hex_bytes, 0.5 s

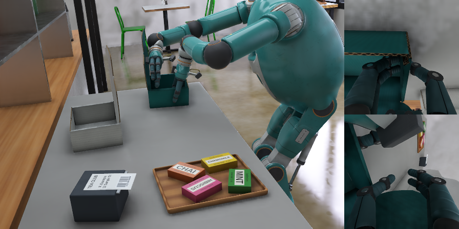R -96 420 1513, 0 52 -85, 1 -85 -52, 27, tips 0 -23 146, 12 21 147, -12 21 147. L -28 513 1557, -32 95 0, -1 0 -100, 7, tips 0 16 145, 12 -9 143, -12 -7 142. Base. Camera 550, -3 35 94, 100 8 0

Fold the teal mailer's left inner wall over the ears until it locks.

8067D48347FE81A7F1CB18008008008008008008008008007F68087DA8B87F87A5FFF800800800800800800800800800800800800
